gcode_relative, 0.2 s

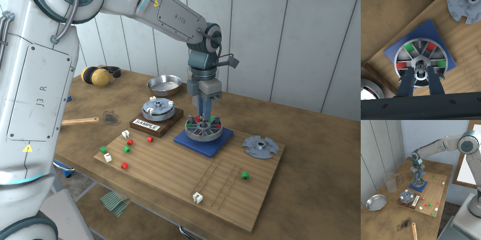R 574 109 965, 0 0 -100, -25 -97 0, 22. Camera 157 -335 1371, 49 66 -57, 78 -63 -6

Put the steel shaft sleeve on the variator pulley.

G91 G1 X0.0 Y0.0 Z-13.1 A0.0 B0.0 C0.0 S19.0
